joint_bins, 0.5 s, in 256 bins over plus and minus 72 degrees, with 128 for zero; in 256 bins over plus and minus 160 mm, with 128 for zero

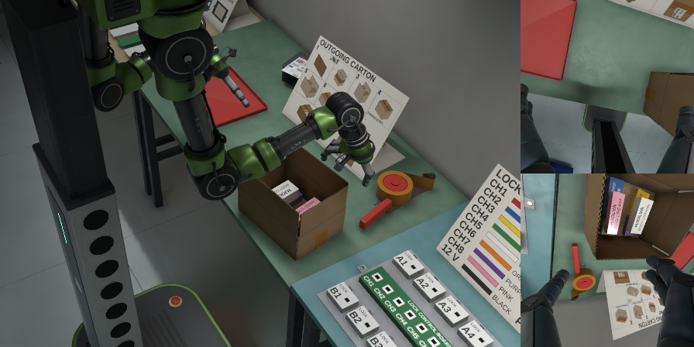R joints 8 4 105 -13 -87 -118, 527 -254 270, 10 37 -92, -40 86 30, 110, tips 0 -64 146, 12 62 147, -12 63 147. L joints 18 -12 113 49 -94 84, 428 221 238, 23 -9 -97, 16 -98 13, 126, tips 0 103 127, 12 -102 129, -12 -103 129. Torso joints 832. Base. Camera -371 -1258 1513, 38 61 -69, 85 -52 1

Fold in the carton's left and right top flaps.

128 128 128 128 128 128 223 128 128 128 128 128 128 128 128 128 128 128 128 128 128 128 255 128 128 128 128 128 128 128 128 128 128 109 74 124
